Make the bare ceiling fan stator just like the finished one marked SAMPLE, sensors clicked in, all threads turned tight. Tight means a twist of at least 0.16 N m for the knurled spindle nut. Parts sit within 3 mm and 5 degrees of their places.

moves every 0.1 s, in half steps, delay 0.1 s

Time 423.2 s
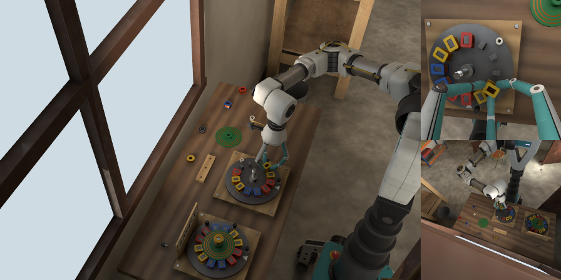C550 R547825495493600494575510565022t500483699i515509699m485509699e607763568

R500514498
R502514498
R502510498
hold
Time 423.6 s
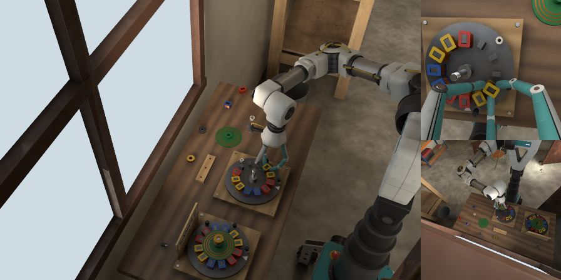C550 R547827495493600494575510565022t500483699i515509699m485509699e607764568

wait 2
R501500496t500505498i489496496m511496496
R500502498t500502500i495498499m505499499
Rt500499500i500501500m499500500
Rt500499500i501501500m499500500
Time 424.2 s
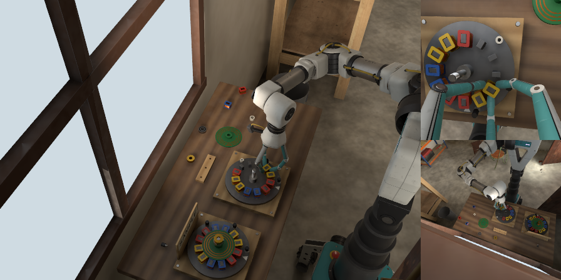C550 R547828495493600494575510565023t500482699i515509699m484509699e607765568

Rt500499500i501501500m499501500
R502496500t500498500i502502500m499501500
R503482508500498500500m499501500
R506466525500496500500
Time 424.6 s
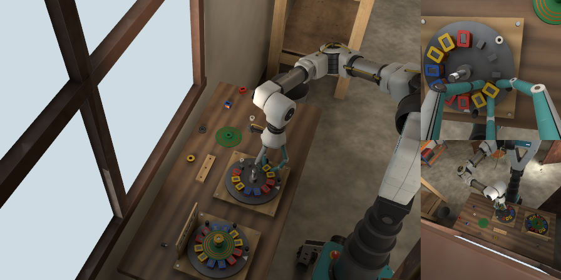C550 R547828495493600494575509565027t500480699i516509699m482510699e608765568

R515462563500490500500t500501500i502503501
R523466604502486498500i502503500
R530480640502480498500i502505501
R534490657500476498500t500499500i502502500
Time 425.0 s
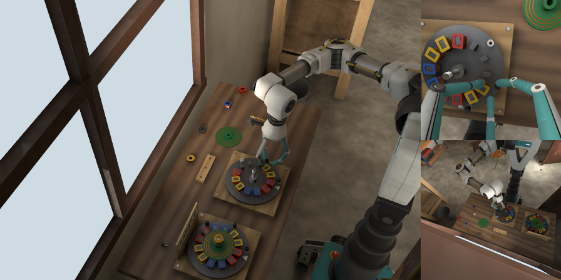C550 R548824502493600494573509568029t500480699i518510699m481511699e612762572

R535498663500474500500i501500500
R534500665500474500500t500498500m500501500
R534502665500476500500
R533502662502476500500
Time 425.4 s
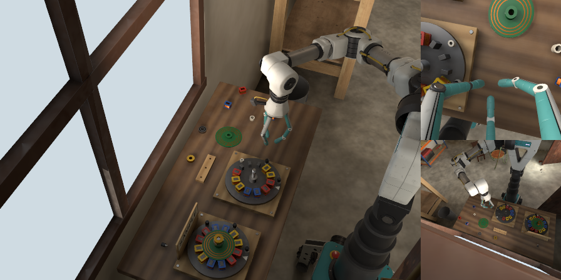C550 R553823527495600493563509577031t500479699i519512700m481511699e630757581

R532504652502478500500
R530504640502478500500t500500501
R527506621502482500500
R522510600500486500500
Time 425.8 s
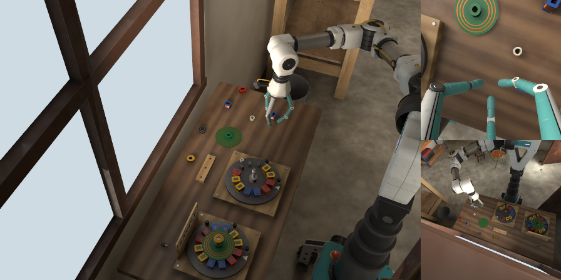C550 R558824553495600492552509585032t500478700i519512699m481511699e647753586

R516516573
R511522548
R506518525502498500500
R504510511
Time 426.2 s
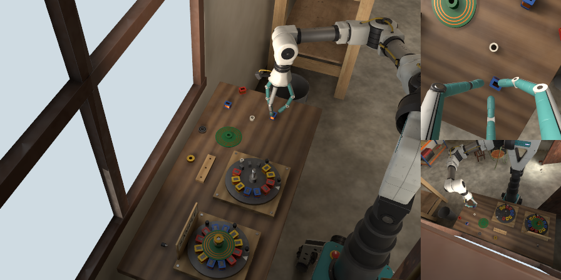C550 R560826564496600492548509587032t500478700i519512699m481511699e651753586

hold
hold
hold
R500512498500496500500t500498500i502501500m498501500e500498500
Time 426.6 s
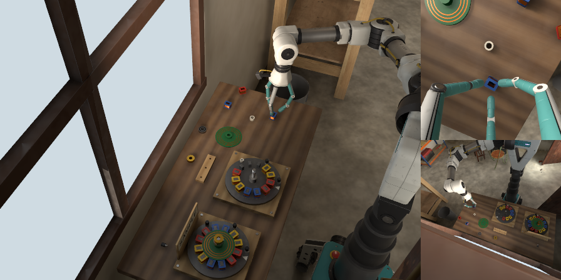C550 R561828566496600492548509587032t500478700i519512699m481511699e652753586

R500526498500494500500t500496500i503501500m496502500
R500536498
R500536498500496500500
R500526498
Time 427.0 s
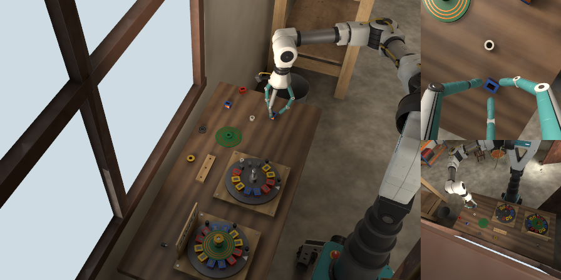C550 R561832566496600492546509589039t500474700i522513700m477513700e651753586

hold
R500504498
hold
hold
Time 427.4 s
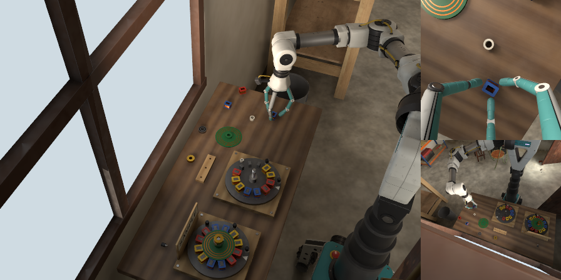C550 R561834566496600492545509589039t500474700i522513700m477513700e651754586

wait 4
R500496498
hold
hold
R502498498t500506500i496498500m504497500
R502500498
Rt500506500i496498500m504497500
Rt500506500i496497500m504498500
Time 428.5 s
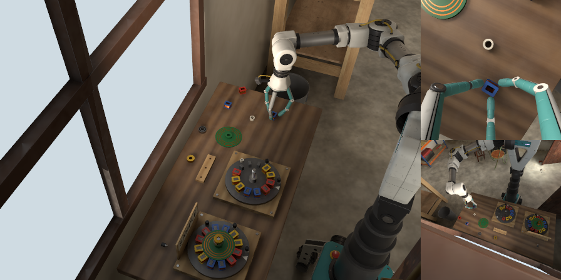C550 R561834566496600492545509589030t500479700i519511700m481511699e651754586

Rt500506500i496497500m504498500
Rt500506500i496498500m504498500
Rt500502500i499500500m501500500
Rt500505498i494497498m506496498
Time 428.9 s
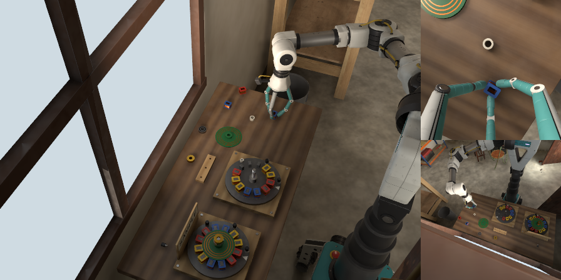C550 R561835566496600492545509589022t500485700i516509700m483510700e651754586

Rt500509496i488493495m512493495
R499494494t500510496i486492495m513492495
R496478483
R489458462t500508498
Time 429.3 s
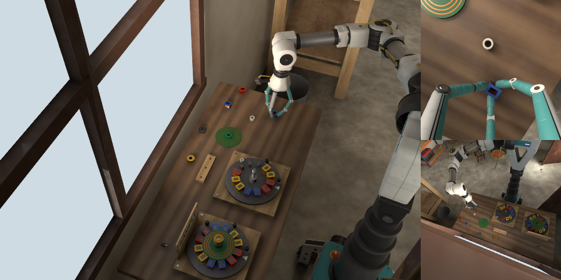C550 R561835566496600492545509589019t500487699i515509699m485509699e651754586

R475448422500498500500m513494496
R463448379500496500500
R452456345500492500500
R447464326500492500500
